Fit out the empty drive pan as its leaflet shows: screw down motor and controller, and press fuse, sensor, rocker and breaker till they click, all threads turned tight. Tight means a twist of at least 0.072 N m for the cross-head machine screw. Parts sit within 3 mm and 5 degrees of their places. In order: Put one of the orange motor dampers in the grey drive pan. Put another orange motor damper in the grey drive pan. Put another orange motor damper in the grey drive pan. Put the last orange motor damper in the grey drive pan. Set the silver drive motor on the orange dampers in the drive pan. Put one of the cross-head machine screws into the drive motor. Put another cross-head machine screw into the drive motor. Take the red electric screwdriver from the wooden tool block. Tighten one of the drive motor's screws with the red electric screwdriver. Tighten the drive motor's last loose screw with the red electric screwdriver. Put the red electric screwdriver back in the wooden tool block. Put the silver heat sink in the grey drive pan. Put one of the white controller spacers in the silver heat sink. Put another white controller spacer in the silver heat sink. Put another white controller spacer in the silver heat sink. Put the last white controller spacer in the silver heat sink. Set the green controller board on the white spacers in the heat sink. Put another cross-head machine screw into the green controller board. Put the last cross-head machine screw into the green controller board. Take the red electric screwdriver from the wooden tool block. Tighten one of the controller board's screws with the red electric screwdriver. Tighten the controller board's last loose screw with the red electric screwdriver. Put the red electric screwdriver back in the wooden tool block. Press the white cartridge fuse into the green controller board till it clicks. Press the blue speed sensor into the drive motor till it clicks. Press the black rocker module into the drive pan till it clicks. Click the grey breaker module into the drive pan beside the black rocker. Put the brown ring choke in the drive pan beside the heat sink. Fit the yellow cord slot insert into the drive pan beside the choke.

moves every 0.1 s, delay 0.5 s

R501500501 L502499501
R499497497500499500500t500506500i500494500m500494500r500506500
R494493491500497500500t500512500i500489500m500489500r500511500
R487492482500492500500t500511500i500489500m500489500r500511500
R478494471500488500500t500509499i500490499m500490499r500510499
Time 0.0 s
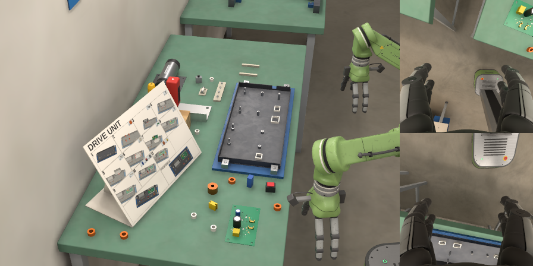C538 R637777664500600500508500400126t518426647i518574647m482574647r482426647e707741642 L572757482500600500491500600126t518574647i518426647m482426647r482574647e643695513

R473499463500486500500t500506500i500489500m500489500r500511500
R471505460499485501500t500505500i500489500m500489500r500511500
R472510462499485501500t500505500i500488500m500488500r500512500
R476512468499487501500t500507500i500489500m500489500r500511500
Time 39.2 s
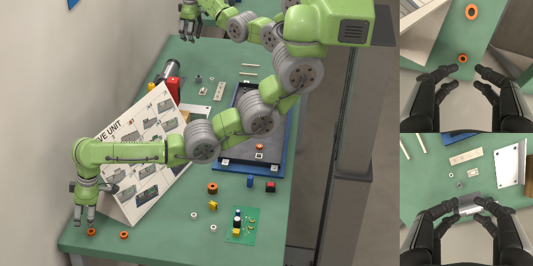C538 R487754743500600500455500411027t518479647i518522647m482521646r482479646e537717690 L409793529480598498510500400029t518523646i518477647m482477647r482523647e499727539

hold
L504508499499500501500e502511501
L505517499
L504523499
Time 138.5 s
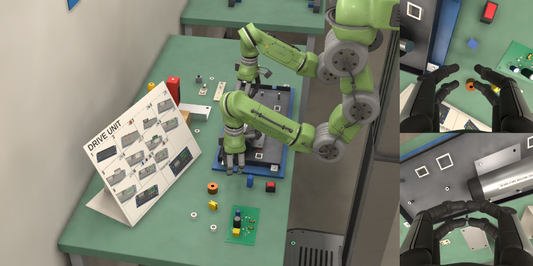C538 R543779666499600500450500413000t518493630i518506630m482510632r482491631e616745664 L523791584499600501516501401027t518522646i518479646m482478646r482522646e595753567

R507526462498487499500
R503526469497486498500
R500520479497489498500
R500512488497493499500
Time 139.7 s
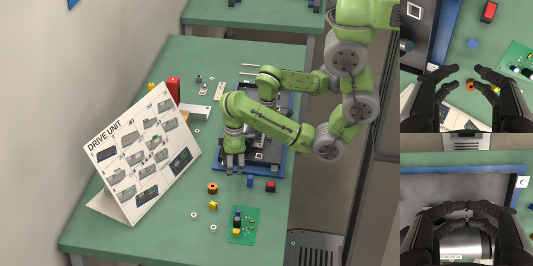C538 R554797628500600500480500402000t518493630i518506630m482510632r482491631e618755665 L523791584499600501516501401027t518522646i518479646m482478646r482522646e595753567

hold
R501501500
R501503500
R501504500500500499500
R501505500
R501505500499500499500
R502505500
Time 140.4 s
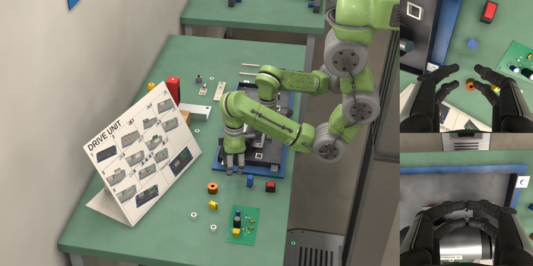C538 R554797628500600499480499402000t518493630i518506630m482510632r482491631e618756665 L523791584499600501516501401027t518522646i518479646m482478646r482522646e595753567

R501505500500500500500
R501505500
R501505500
R501505500
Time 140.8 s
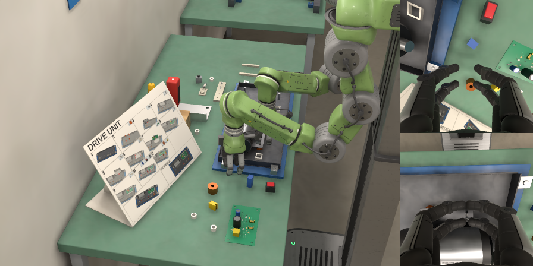C538 R554799628501600499480499402000t518493630i518506630m482510632r482491631e618756665 L523791584499600501516501401027t518522646i518479646m482478646r482522646e595753567

R501503500
R501501500m500495497
hold
hold
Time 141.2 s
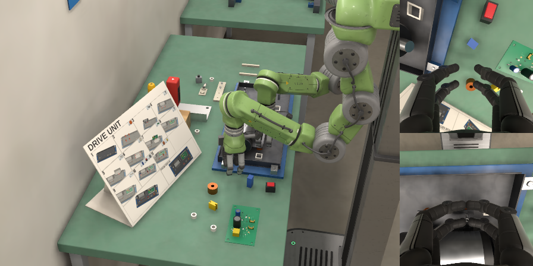C538 R554802628502600499480499402000t518493630i518506630m482510632r482491631e618756665 L523791584499600501516501401027t518522646i518479646m482478646r482522646e595753567

hold
hold
Rt500499500i500499500m500497498r500504498
Rt500497500i500503500m500500498r500500498
Rt500493501i500507501m500504499r500496499
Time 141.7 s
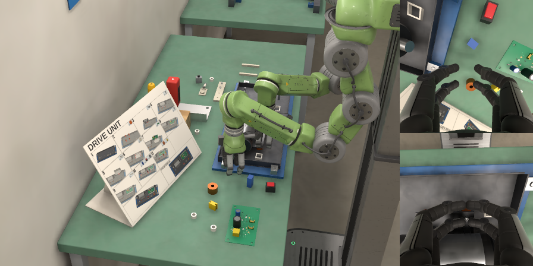C538 R554802628502600499480499402000t518493630i518506630m482510631r482491632e619756665 L523791584499600501516501401027t518522646i518479646m482478646r482522646e595753567

Rt500493501i500509501m500505500r500494499
Rm500505501
Rm500503500
Ri500501500
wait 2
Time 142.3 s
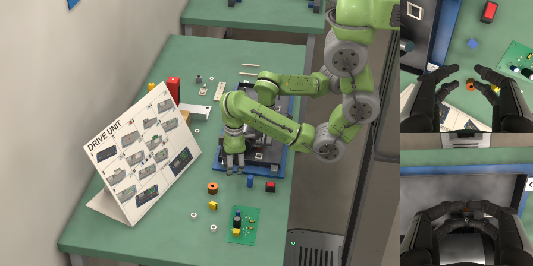C538 R554802628502600499480499402009t518487630i518512630m482512630r482488630e619756665 L523791584499600501516501401027t518522646i518479646m482478646r482522646e595753567

hold
R501494500
R501488500
R501481500
R501478500
R501482500
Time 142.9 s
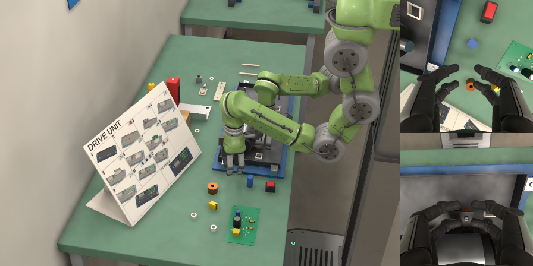C538 R554802628502600499480499402015t518484631i518515631m482515630r482485630e619756665 L523791584499600501516501401027t518522646i518479646m482478646r482522646e595753567

R500488500
R501494500
R501498500
hold
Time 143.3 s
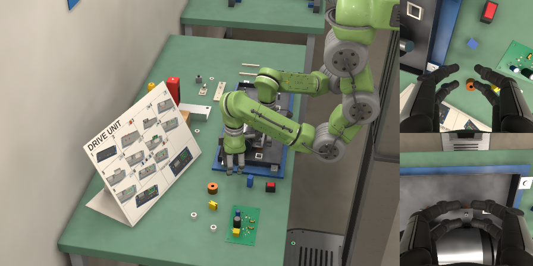C538 R554796628501600499480499402015t518484631i518515631m482515630r482485630e617755664 L523791584499600501516501401027t518522646i518479646m482478646r482522646e595753567

hold
Rt500498502i500502502m500502502r500498502
Rt500486511i500514511m500514511r500486511
Rt500467517i500536518m500536518r500465518
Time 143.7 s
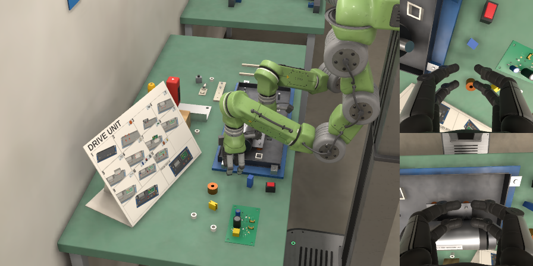C538 R554792628501600499480499402015t518484631i518515631m482515630r482485630e617754664 L523791584499600501516501401027t518522646i518479646m482478646r482522646e595753567

Rt500451513i500548514m500548514r500452514
Rt500461505i500543504m500542504r500457504
Rt500474498i500526498m500526498r500474498
hold
Rr500496499
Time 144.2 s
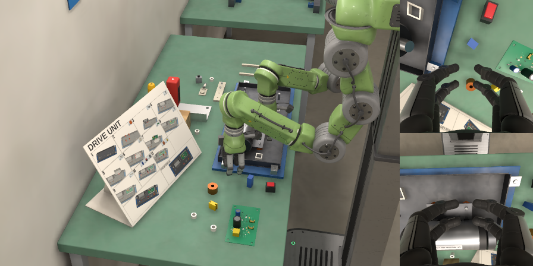C538 R554792628502600499480499402045t519469643i518530643m482530642r482470642e617754664 L523791584499600501516501401027t518522646i518479646m482478646r482522646e595753567

Rt500499500
hold
R500496500500501501500t500511500i500495500m500494500r500506500
R499490501499502502500t500513500i500489500m500488500r500511500e501493501 Le500501500
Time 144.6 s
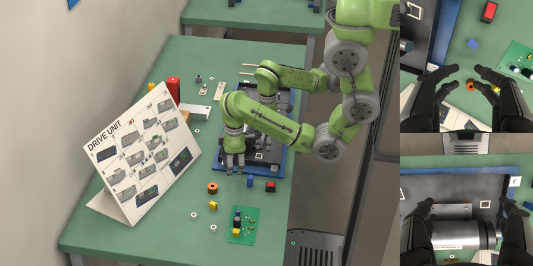C538 R554792628502600499480499402126t519427647i518573647m482573647r482428647e617754664 L523791584499600501516501401027t518522646i518479646m482478646r482522646e595753567

R495481503499504503500t500511500i500489500m500488500r500512500
R488473505499506505500t500507500i500490500m500489500r500511500
R480470509500506506500t500506500i500490500m500489500r500511500
R472471515500505505500i500490500m500489500r500511500
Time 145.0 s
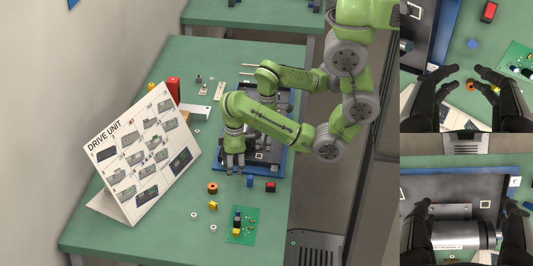C538 R554791628501600499479499402122t519432647i518571647m482570647r482430647e617754664 L523791584499600501516501401027t518522646i518479646m482478646r482522646e595753567

R467475519500504504500t500505500i500490500m500489500r500511500
R464478521500502503500t500506500i500490500m500489500r500511500
R464480523500501502500t500507500i500490500m500489500r500511500
R464482524t500508500i500489500m500488500r500511500
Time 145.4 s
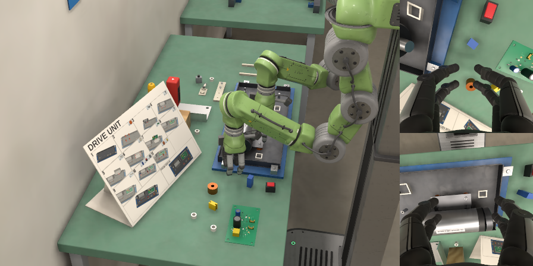C538 R546779631493600498472496404098t519443647i518557647m482555647r482445647e615750663 L523791584499600501516501401027t518522646i518479646m482478646r482522646e595753567

R463482523t500508500i500489500m500495500r500505500
R463482522500499501500t500509500i500495500m500495500r500505500
R463481522t500508500i500496500
R463481522501498501500t500500499i500497499
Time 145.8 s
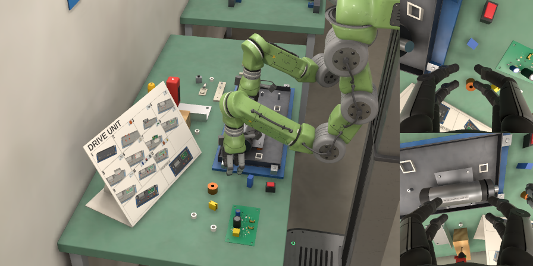C538 R530770640490599497469494405078t519450647i518545647m482542647r482458647e604744660 L523791584499600501516501401027t518522646i518479646m482478646r482522646e595753567

R463481521501498500500t500503499i500490498m500491498r500509498
R462480519t500503500i500499500m500499500r500501500
R461481518501499500500t500503500i500498500m500498500r500503500
R460481517501498499500t500503501i500504501m500504501r500496501
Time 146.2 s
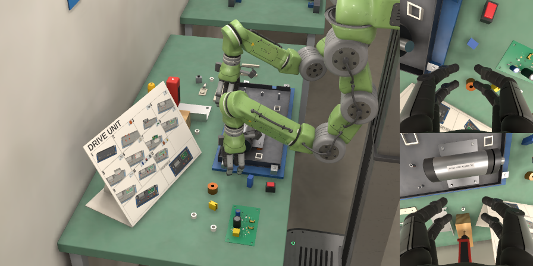C538 R516764649490599497470494405061t519460647i518537647m482536647r482464647e590736660 L523791584499600501516501401027t518522646i518479646m482478646r482522646e595753567

R460481514501498498500t500502500
R459483512502499498500i500502500m500502500
R461487509502499498500
R465491506501499498500
